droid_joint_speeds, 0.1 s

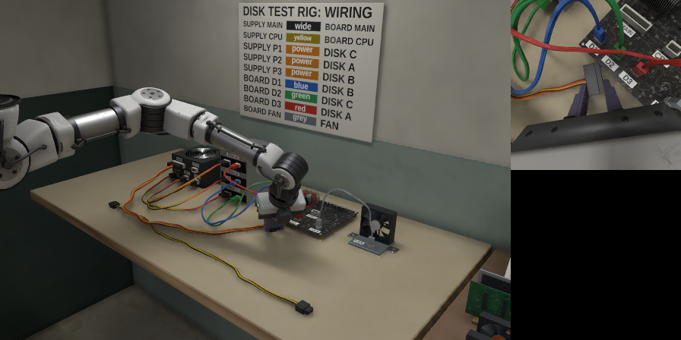R joints -10 96 109 84 -75 -94 46, 800 -188 16, 27 45 -85, 86 -51 1, 28. Torso joints 652. Base. Camera 29 -907 549, 66 67 -34, 71 -70 0

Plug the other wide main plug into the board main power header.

[0.00, 0.00, 0.00, 0.00, 0.00, 0.00, 0.00, 1.00, 0.000, 0.000, 0.000, 0.00]
